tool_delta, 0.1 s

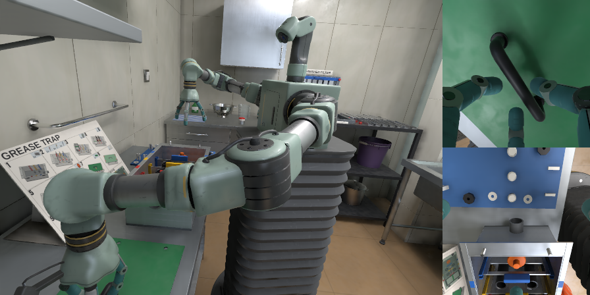R -145 231 1094, 0 100 0, 84 0 -55, 142, tips 0 -82 146, 71 41 147, -70 41 147. L -207 433 307, 0 100 0, -100 0 8, 35, tips 0 25 146, 22 -13 147, -22 -13 147. Base. Camera 492, 2 32 95, 100 -7 0

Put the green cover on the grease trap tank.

R500500500t500500500i500500500m500500500 L500500513500500500501t500500500i500500500m500500500 B500500500
